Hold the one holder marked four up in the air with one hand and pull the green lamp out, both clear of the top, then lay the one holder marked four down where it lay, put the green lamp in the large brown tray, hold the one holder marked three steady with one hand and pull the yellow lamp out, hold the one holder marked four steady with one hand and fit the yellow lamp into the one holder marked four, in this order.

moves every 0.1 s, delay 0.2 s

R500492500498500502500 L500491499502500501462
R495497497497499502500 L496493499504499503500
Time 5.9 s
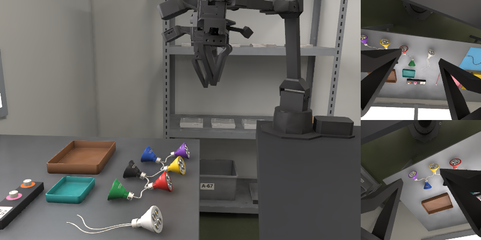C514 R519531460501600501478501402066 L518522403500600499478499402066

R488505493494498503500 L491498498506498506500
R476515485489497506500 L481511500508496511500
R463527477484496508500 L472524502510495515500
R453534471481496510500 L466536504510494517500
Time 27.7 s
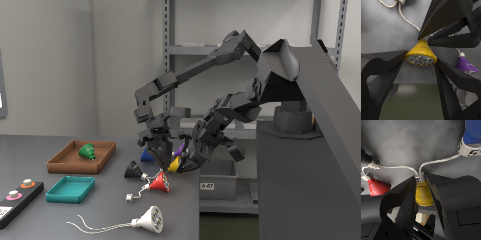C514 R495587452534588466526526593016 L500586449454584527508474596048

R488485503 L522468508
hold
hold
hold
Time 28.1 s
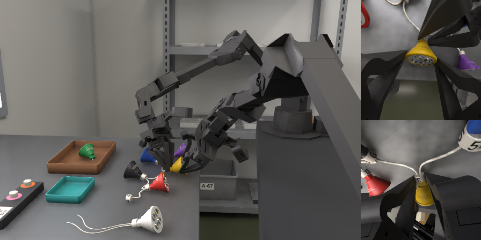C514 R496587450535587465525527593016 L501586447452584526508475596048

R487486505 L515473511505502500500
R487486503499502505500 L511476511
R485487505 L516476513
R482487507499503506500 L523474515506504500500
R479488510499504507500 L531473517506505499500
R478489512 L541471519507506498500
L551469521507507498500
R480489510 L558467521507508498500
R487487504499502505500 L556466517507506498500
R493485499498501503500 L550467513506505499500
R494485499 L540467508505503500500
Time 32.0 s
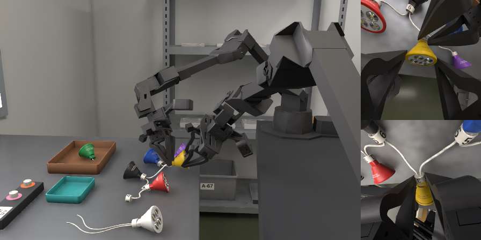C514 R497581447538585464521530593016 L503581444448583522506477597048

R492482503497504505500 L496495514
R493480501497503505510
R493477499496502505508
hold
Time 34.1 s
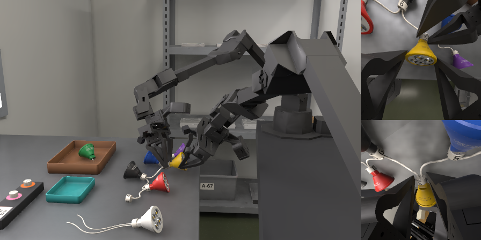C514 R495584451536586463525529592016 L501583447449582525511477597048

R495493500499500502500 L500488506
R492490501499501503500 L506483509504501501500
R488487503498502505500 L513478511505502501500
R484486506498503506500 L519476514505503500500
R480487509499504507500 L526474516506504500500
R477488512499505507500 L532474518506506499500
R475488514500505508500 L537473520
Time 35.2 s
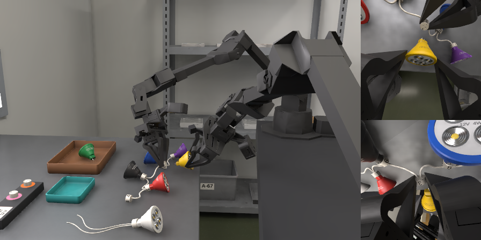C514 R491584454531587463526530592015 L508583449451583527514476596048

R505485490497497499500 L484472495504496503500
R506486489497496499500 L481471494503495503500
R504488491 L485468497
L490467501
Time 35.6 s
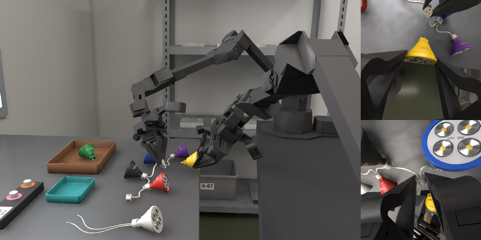C514 R491583454532587462527530592015 L510584448451583527513477596048

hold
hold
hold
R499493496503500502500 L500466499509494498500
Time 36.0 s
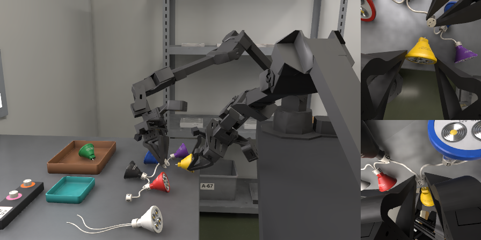C514 R492583453534586462525530592015 L507584446449583524511479597048

R500496496507501502500 L503465491513487494500
R501499495512501502500 L506462479519478488500
R502502495514501503500 L508460470523470484500
R501505495512501503500 L507459463525464481500
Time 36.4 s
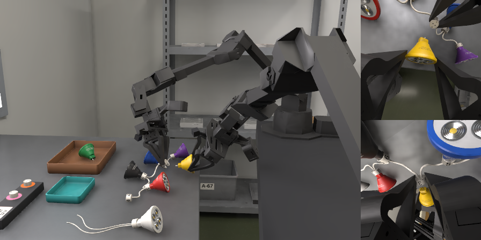C514 R493583453534587465526528593015 L507584445450583523505476597048

R499505495508501503500 L505460461525461479500
R497503495 L502462461524460478500
R496500496501500503510 L499463463522459478500
R496498496500500503508 L496465464521458478500
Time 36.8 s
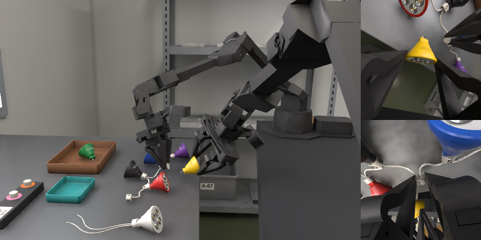C514 R494586452533592476527515595015 L510580433458588523466461586048

R496494497 L494467466520457478500
R495482498499500503500 L491469467518457479500
R492468499498501504500 L489470468517457479500
R490457501498502504500 L487471469515456479500
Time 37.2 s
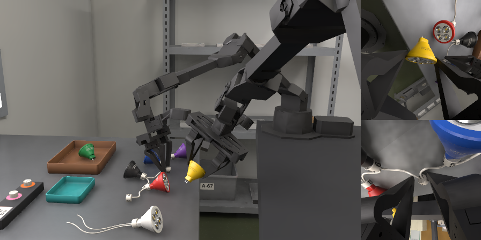C514 R493587452532592478527514595023 L510576421469593522424462552048

R487447501498504505505 L485473470513455479500
R485441497500513506500 L482474472512455479500
R484440492503523507500 L479475474510455479500
R484444486505534507500 L474473479510455479500
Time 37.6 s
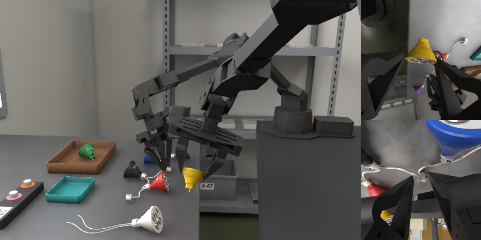C514 R493585453533592479528512595028 L507573410481596522402479506048

R484450482506541507500 L470473483509455480500
R485456479506545507500 L468481484505454480500
R487461478505547506500 L466489485502454479500
R488463478504548506500 L463493486500454479500
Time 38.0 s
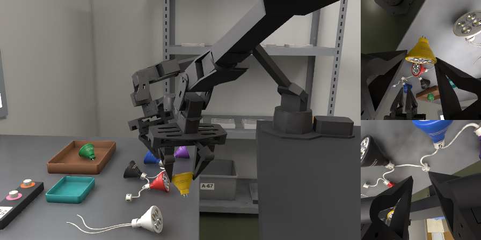C514 R491577451526594478556504582028 L501572402493598521409503458048

R489464477502548505500 L461497486498455479500
R489465477501548505500 L457496487497455479500
R489465476499548505500 L454494489496455480500
R489466475498548505500 L451494491495455480500
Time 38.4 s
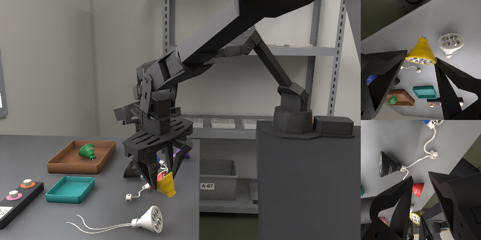C514 R487574446513597477591498542028 L491571397506598520443519420048

R489468474497548505500 L449495493493455481500
R489477473496548504500 L446495495492457482500
R488485472495548504500 L446496497491460483500
R488488471493548504500 L453496499492469486500
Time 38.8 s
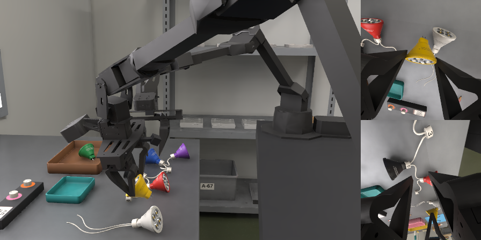C514 R485572440501597477599497490028 L477571394518597519492520402048

R488491470492548504500 L464496501495478490500
R489494470490548503500 L477495502498488495500
R490497469489547503500
R490498469487547503500
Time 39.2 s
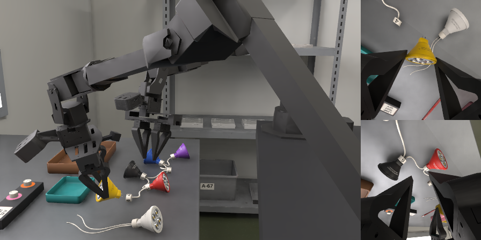C514 R482572432487597477580496440028 L463572393528595517531508405048

R490500468486546503500
R491501467485546503500
R492502467484544503500
R493503469485538503500
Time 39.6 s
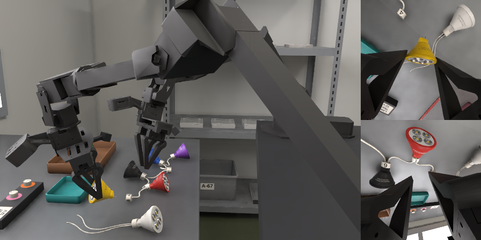C514 R480574424474594477538488408028 L461572393529594517535506407048

R494502473486531503500
R495499481490520503500
hold
R496491492
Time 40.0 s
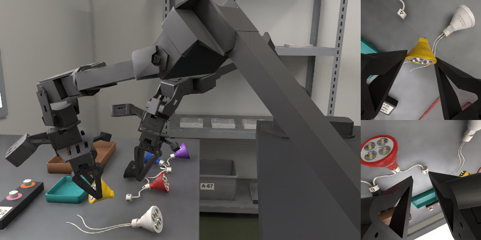C514 R478578416463591478494475403028 L461572393529594517535506407048

hold
hold
R494492496499498503500
R490495497499496503500
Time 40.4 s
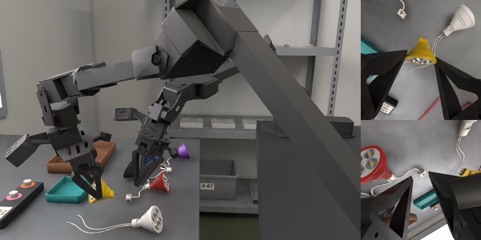C514 R478579414461589479485471405028 L461572393529594517535506407048

R486500496500494505500
R483504496500493505500
R483506495500494505500
R484506495
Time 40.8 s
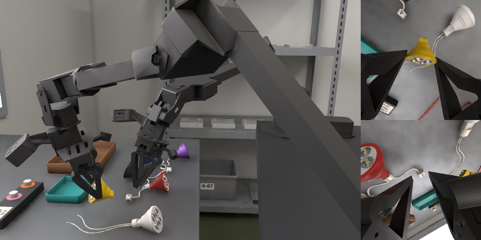C514 R477580414461589478489472405028 L461572393529594517535506407048

R487504496499498503500
R490502497499499502500
R493498498
hold
